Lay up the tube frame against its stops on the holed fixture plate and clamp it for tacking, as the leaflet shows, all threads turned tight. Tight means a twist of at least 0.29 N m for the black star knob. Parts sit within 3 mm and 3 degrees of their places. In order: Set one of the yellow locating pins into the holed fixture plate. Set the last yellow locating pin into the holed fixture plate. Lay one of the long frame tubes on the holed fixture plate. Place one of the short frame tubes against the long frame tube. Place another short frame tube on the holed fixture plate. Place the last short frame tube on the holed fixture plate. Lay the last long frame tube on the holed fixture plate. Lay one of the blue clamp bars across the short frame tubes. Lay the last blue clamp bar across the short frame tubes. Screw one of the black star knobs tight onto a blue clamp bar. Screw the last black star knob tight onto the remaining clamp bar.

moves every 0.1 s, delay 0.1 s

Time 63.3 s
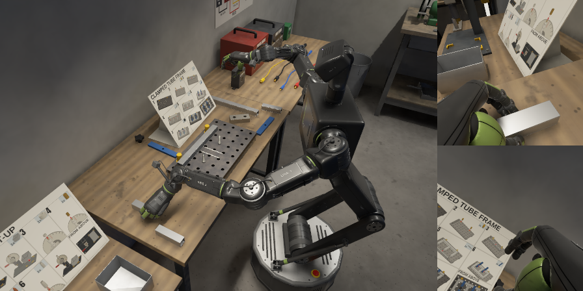C541 R510692613458589519423454544051t515514624i524580626m506580625r490540566l478539559e600684646 L424764456458587524550500587029t515478625i524435626m507434626r490460566l479461559e526713432

Lt503469490i498513495m499515494r500500497l501500497
Lt504459483i497519493m499519491
Lt504461484i497519493r500500497
Li497519493m499519491r500500497l501500498
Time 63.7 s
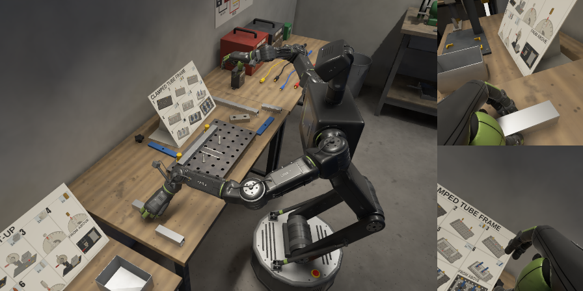C541 R510692613458589519423454544051t515514624i524580626m506580625r490540566l478539559e600684646 L424764456458588524550500587024t515475624i524436625m506436625r490460563l479461557e526713433

L501496499l501500498
L501490499r500500497l500500498
L504481499500499501500r500500497l500500498
L508471498500498501500
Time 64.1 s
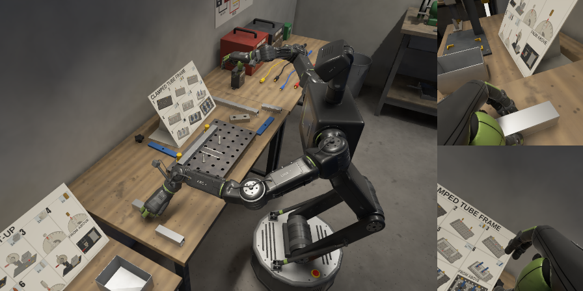C541 R510692613458589519423454544051t515514624i524580626m506580625r490540566l478539559e600684646 L424761456458588524550500587024t515475624i524436625m506436625r490460560l479461554e526712432

L517467495500497500500r500499498l500499498
L528467492500496500500e508487473
L536470491500494500500
L540474490500493499500r499499498l500499499
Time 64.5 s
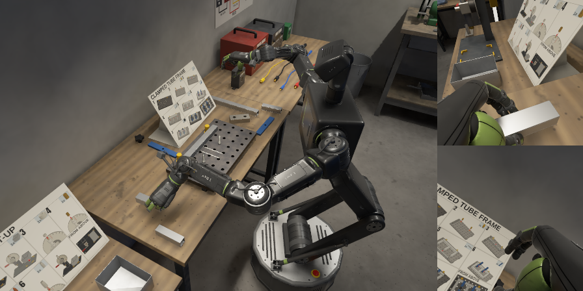C541 R510692613458589519423454544051t515514624i524580626m506580625r490540566l478539559e600685646 L433749454456587521545501589024t515475624i524436625m506436625r490459558l479460552e529708424

L540478490500493499500
L538479490500494499500
L532482492501495499500r500498499l500499499
L524487494501496499500
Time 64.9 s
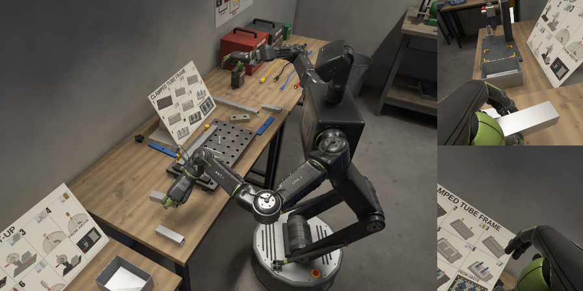C541 R510692613458589519423454544051t515514624i524580626m506580625r490540566l478539559e600685646 L449739449455588517536500593024t515475624i524436625m506436625r490458556l478459551e535706413

L514492496500497500500e504495493
L506496498
hold
hold
